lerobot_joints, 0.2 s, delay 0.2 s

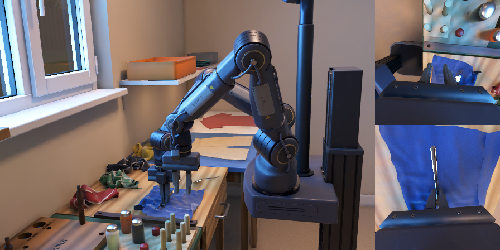R joints -34 71 8 72 -29 54 -32, 459 143 776, 0 0 -100, -100 0 0, 6. L joints 35 13 28 123 -35 48 -74, 348 291 882, 0 0 -100, 100 0 0, 28. Torso joints 467. Base. Camera 41 1355 1353, 25 -94 -23, -97 -25 -4
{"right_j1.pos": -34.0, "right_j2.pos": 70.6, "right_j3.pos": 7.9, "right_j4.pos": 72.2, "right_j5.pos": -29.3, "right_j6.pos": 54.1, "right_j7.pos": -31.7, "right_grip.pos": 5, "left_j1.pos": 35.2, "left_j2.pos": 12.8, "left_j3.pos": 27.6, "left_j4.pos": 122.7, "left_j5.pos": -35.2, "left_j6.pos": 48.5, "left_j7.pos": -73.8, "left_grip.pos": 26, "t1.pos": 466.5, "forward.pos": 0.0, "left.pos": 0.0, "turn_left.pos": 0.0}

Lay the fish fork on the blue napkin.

{"right_j1.pos": -33.9, "right_j2.pos": 70.6, "right_j3.pos": 7.9, "right_j4.pos": 72.1, "right_j5.pos": -29.2, "right_j6.pos": 54.3, "right_j7.pos": -31.7, "right_grip.pos": 21, "left_j1.pos": 35.2, "left_j2.pos": 12.8, "left_j3.pos": 27.6, "left_j4.pos": 122.7, "left_j5.pos": -35.2, "left_j6.pos": 48.5, "left_j7.pos": -73.8, "left_grip.pos": 26, "t1.pos": 466.5, "forward.pos": 0.0, "left.pos": -0.1, "turn_left.pos": 0.0}
